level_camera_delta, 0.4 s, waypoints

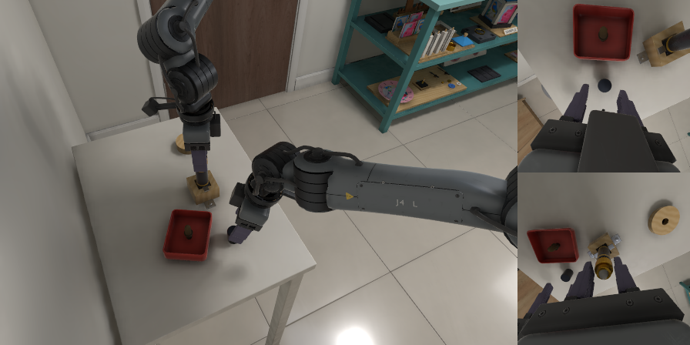R -93 604 537, 0 100 0, -9 0 100, 38. L -1 661 407, -29 96 5, 18 1 98, 54. Base. Camera 726, 4 77 64, 100 -6 0

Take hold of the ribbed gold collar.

R500500499500398501500
